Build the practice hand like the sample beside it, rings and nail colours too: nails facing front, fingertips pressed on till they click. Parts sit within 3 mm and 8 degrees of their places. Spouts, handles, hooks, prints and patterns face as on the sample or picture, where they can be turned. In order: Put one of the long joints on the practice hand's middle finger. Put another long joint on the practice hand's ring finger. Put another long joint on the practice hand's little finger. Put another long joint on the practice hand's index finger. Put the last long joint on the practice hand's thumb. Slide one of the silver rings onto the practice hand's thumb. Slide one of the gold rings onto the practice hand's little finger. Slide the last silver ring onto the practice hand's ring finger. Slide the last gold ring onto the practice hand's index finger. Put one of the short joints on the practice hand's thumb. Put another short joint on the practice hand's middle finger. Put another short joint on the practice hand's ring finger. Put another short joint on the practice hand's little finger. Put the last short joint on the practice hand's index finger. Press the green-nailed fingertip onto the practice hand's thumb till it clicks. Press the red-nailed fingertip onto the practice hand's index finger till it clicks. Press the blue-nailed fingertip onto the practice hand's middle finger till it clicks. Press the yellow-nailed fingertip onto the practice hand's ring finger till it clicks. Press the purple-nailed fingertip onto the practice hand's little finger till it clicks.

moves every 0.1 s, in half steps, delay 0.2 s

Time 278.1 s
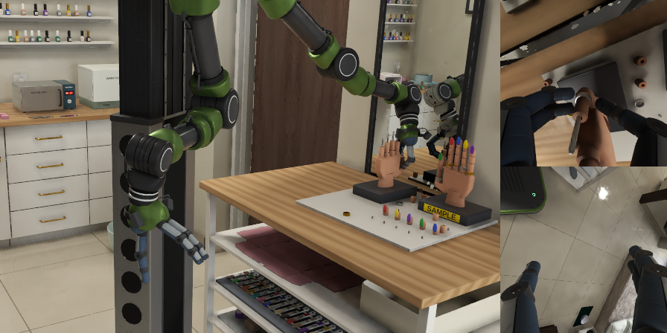C515 R469630540546587480579450466126t500425646i512574647m488574647e485562625 L641629753493599511514512402033t500527629i512477630m488477630e574541721

hold
hold
L496494498
L496484498
L496466498502500500500
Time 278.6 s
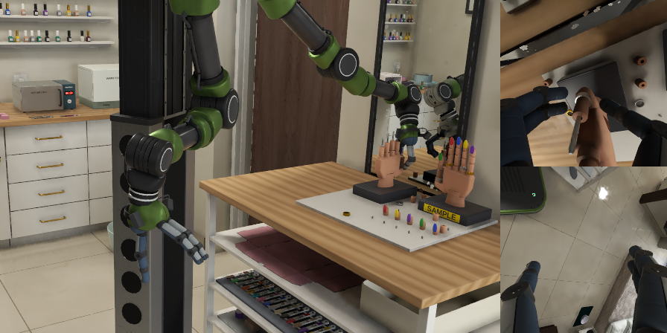C515 R469630540546587480579450466126t500425646i512574647m488574647e485562625 L641629753493599511514512402041t500530629i512472630m488472630e574541721

L499440494506502499500
L503408486510504499500
L507384469516508500500
L513374446518510500500
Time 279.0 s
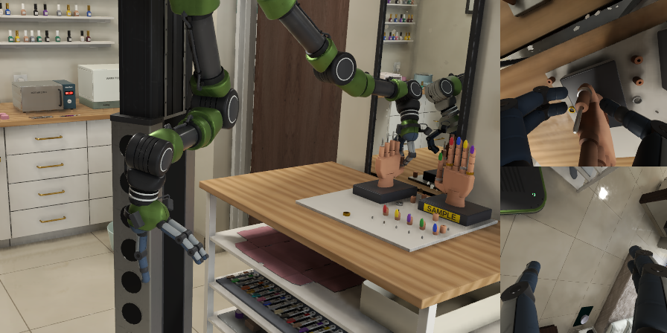C515 R469630540546587480579450466126t500425646i512574647m488574647e485562625 L642622752493599513513514402041t500530629i512472630m488472630e571546718

L516384418518510500500
L517406392518510500500
L509436372516510500500
L499468357512510501500
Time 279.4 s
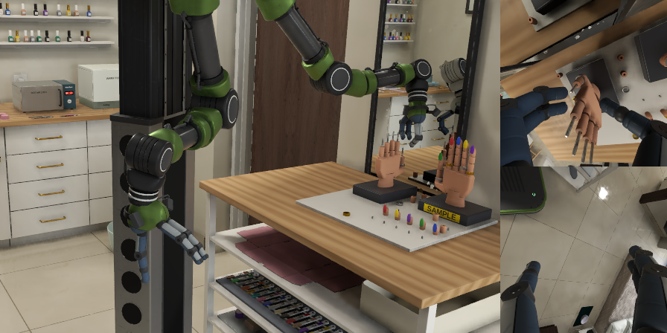C515 R469630540546587480579450466126t500425646i512574647m488574647e485562625 L644604742495597523508524403041t500530629i512472630m488472630e568552709

L481500355506508499500
L461526359502508500500
L442546371
L426558383498506498500
